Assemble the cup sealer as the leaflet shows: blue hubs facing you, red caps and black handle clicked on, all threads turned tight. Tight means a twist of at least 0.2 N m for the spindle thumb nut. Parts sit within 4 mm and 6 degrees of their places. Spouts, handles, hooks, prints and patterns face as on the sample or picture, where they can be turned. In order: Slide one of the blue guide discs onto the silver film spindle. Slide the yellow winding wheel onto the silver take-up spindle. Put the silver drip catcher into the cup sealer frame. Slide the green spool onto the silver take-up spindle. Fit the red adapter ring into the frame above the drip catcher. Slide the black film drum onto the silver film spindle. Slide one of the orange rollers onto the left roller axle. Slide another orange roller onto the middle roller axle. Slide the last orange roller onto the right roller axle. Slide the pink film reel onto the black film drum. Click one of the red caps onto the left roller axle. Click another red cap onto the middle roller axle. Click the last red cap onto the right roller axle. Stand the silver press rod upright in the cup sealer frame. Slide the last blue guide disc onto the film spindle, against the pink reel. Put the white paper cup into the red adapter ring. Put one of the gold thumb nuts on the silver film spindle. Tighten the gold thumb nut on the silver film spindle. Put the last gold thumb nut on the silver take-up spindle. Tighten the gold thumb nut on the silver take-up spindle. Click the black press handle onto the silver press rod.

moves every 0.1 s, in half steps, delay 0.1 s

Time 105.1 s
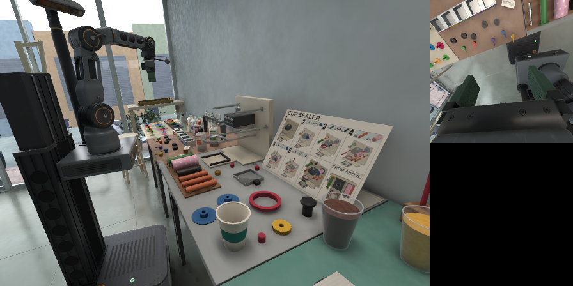C519 R409502557501600500526500404094e367456483

hold
R504504494498500501500
R510512486494500500460
R522524470486498502460
R537536450478496505460
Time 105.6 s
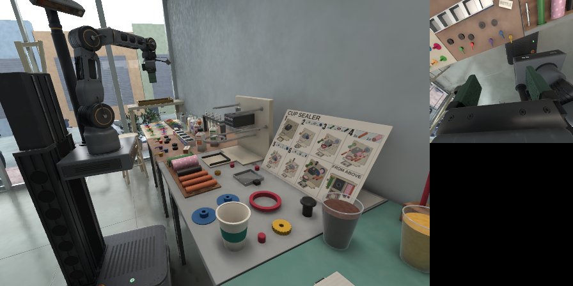C519 R411505554500600494527495404076e368456483

R546546435473496507468
R548552422469496508500
R548554415468496510500
R547552409466496513500
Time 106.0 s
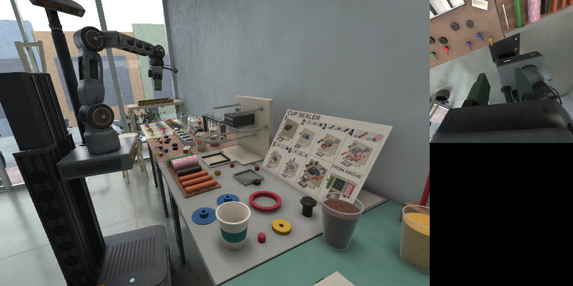C519 R422516538494596472531475408044e371456486

R542548409468494517500
R539546406468494519500
R538546404469494521500
R537546406471494522500
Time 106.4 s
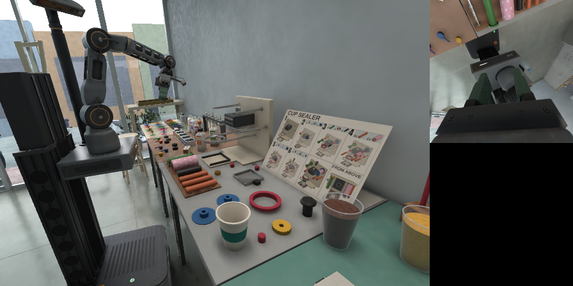C519 R431527517483585450539459417044e378458489

R537544406473492521500
R539544406476490522500
R539544406478490524500
R540546409480490523500
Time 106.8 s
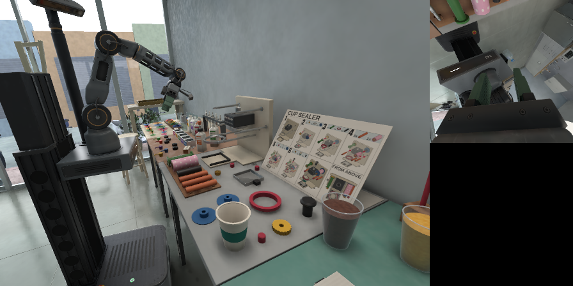C519 R439537496472570434552453428044e389461490

R540548409483488524500
R541548411486488523500
R541550411488488523500
R541550411491486524500
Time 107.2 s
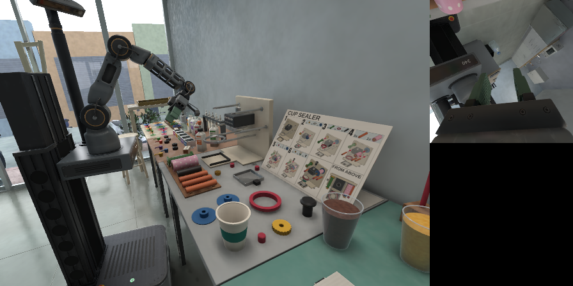C519 R448547476466557425566457438044e402467490

R541552411493484523500
R541554413497484522500
R541554413498484521500
R541554413500482521500
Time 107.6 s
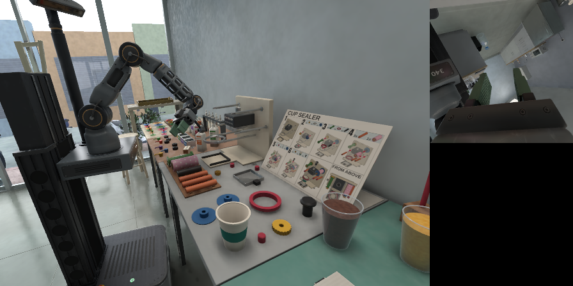C519 R457559457465548419579468447044e415475485

R541556413502480518500
R541556413501480516500
R546556414503480516500
R546554414505480515500
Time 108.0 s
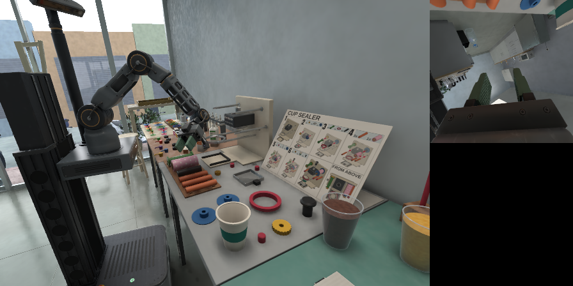C519 R466571437470544415589481458044e425485477

R548552413506480513500
R550552413508478512500
R549552411507476510500
R547552411505476509500
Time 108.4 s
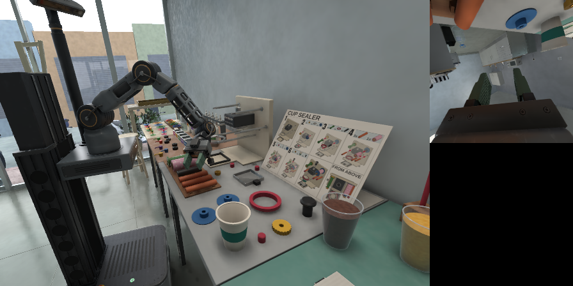C519 R476583418478545414596492472044e431496467

R544550414505478509500
R539548418504480507500
R530542430504482505500
R522538445501486504500
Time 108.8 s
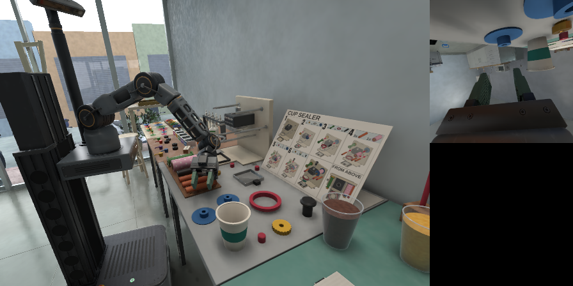C519 R484593400487547413599500485044e434506457

R514530464501490502500
R507520481
R504510492
hold
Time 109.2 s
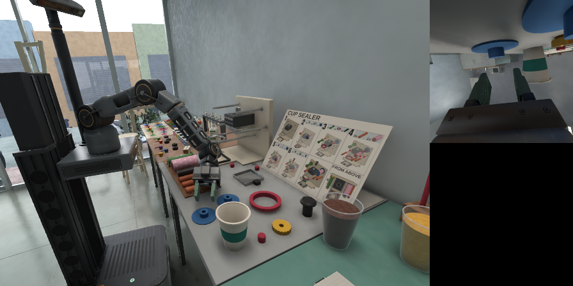C519 R485598395490547412599501490044e435511454

R502502499
hold
R500500500
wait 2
R496504495
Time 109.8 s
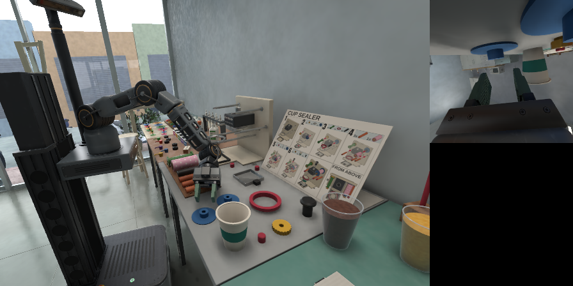C519 R486598395491547412599501490044e435511454

R494512489
R493522483
R493528479
R495528483
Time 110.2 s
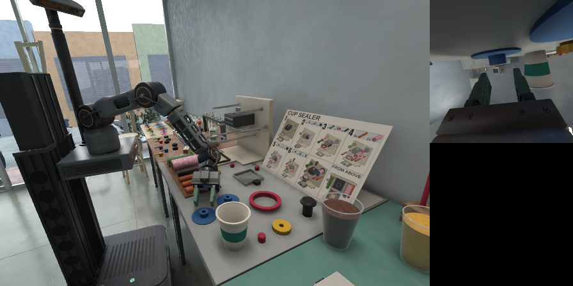C519 R484602391491547412599501490044e435515452

R498526486
R499520490
R500512494
R499504498
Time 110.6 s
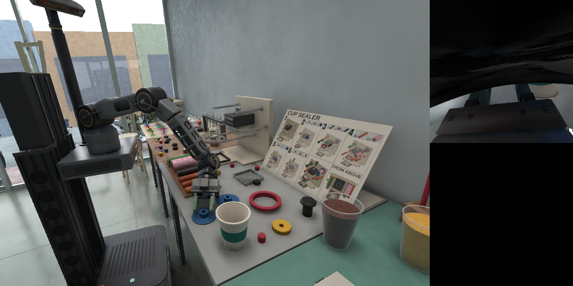C519 R484607389491547412599501490044e436519450

hold
hold
R500500500500500500477
hold
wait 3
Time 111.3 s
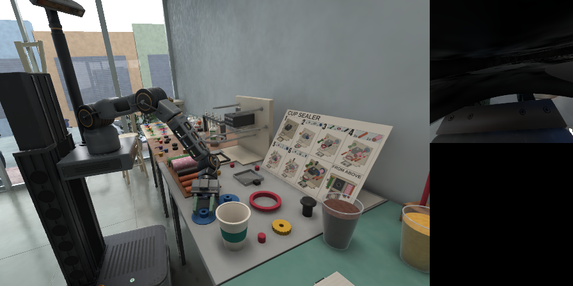C519 R484607389491547412599501490035e436519450

hold
hold
hold
R501488502
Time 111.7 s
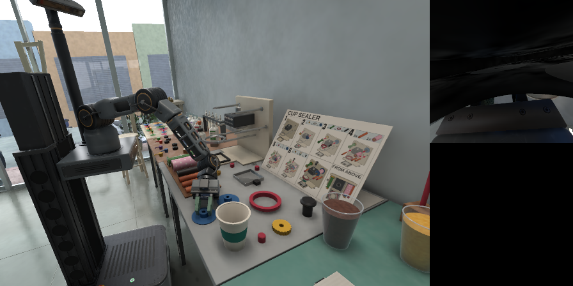C519 R484607389491547412599501490030e436519450

R501474502
R503460510501500496500
R509452522501500491500
R518450551505502482500
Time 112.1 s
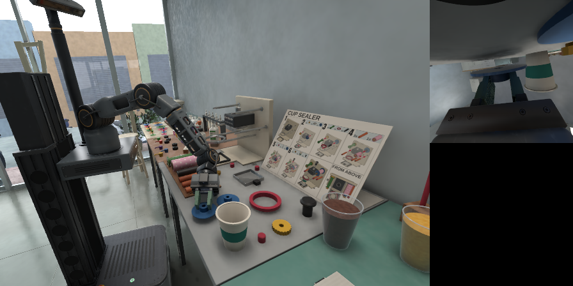C519 R485599391493548412599497490030e435511452

R525456578508504472500
R527462596510506467500
R526466601512506465500
R523464598512506465500
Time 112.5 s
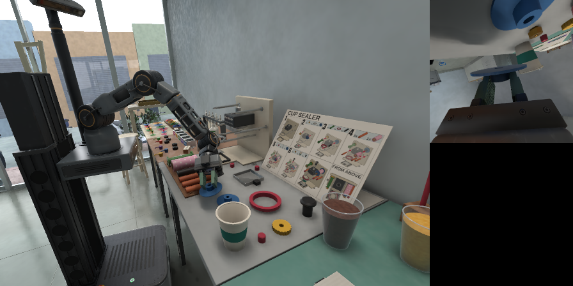C519 R490590411502555416596474486030e433500463

R518460597511506467500
R515458600512506467500
R513458599514506466500
R508458598514506466500
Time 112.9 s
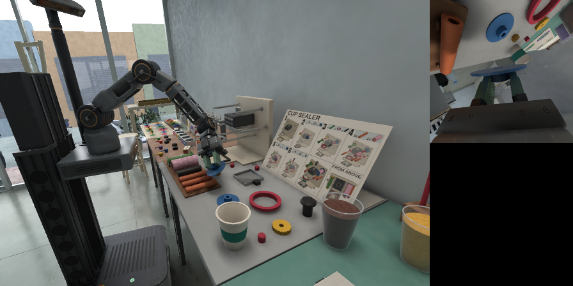C519 R494581433514560422585452478030e428489474

R506460599517506467500
R505462595517504469500
R504466585516504472500
R501472569514504479500
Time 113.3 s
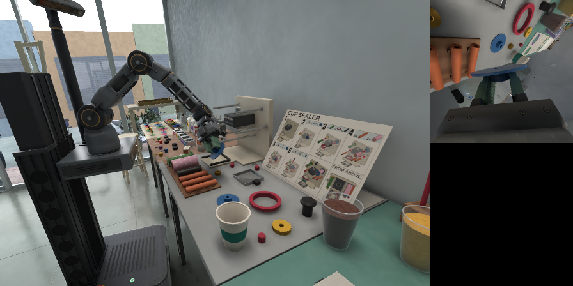C519 R495573452525565428573438470030e422482480

R501478554512502484500
R499484536507502489500
R500490521504502494500
R501496510
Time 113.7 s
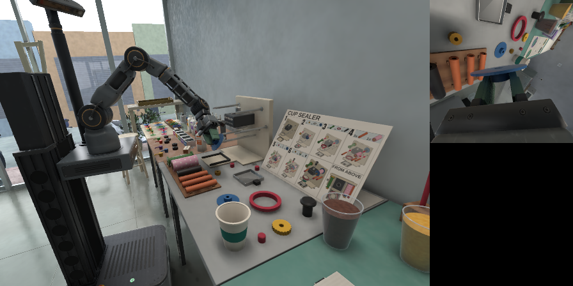C519 R495569463531567433564433463030e417478485

hold
R500500500
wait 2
B496500500
B484500500
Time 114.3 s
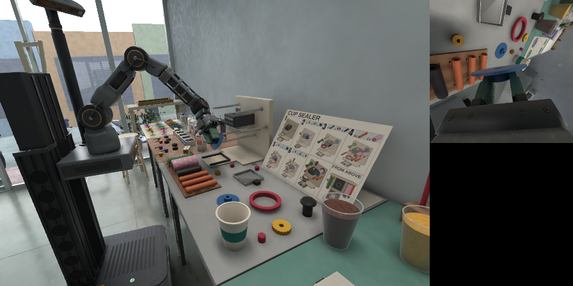C519 R495569463531567433564433463030e417478485

B468500500
B455500500
B450500499
B452500499
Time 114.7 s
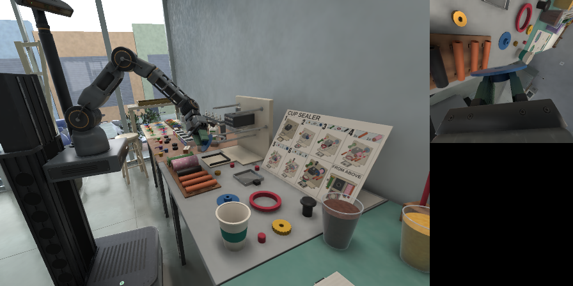C519 R477569459531567433564433463030e400478481

B461500499
B475500500
B490500499
R504502501500500500500 B499500494
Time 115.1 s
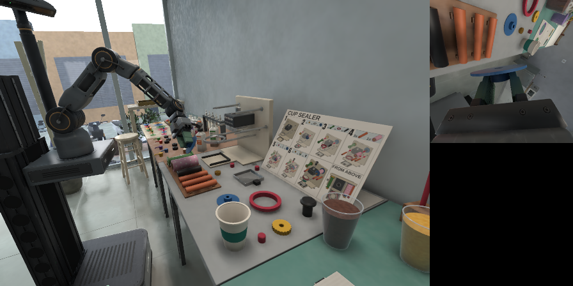C519 R465569455531567433564433463030e388478477

B501500485
B501500474
B500500464
R499500498 B500500456
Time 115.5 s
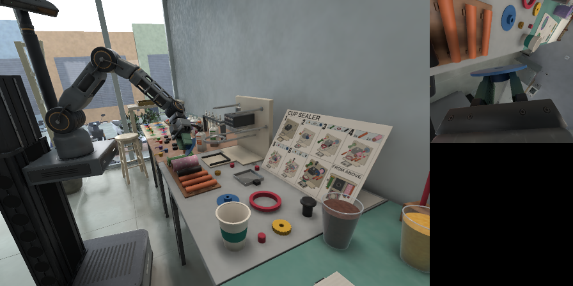C519 R465569445527567431561433459030e389478473

B500500449
R499500498 B500500442
B500500436
R499500498 B500500430
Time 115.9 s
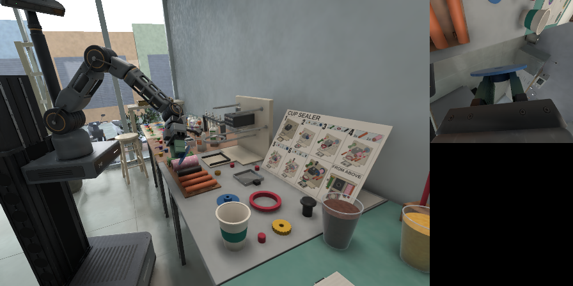C519 R459569420514567427553433449030e390478460

B500500426
B500500423
B500500421
B500500420
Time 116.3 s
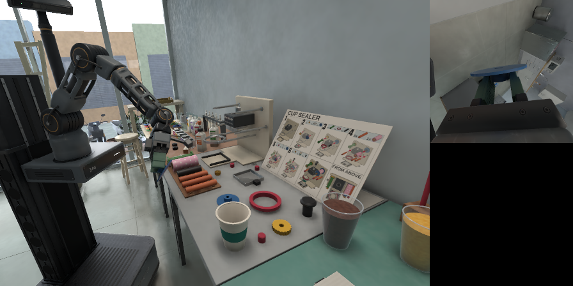C519 R445569389497567426540433438030e387478444

B500500420
B500500421
B500500423
B500500428
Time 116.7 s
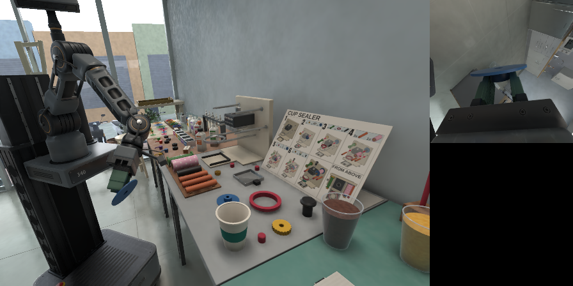C519 R424569361479567429524433430030e380478429

B500500433
B500500439
B500500446
B500500454
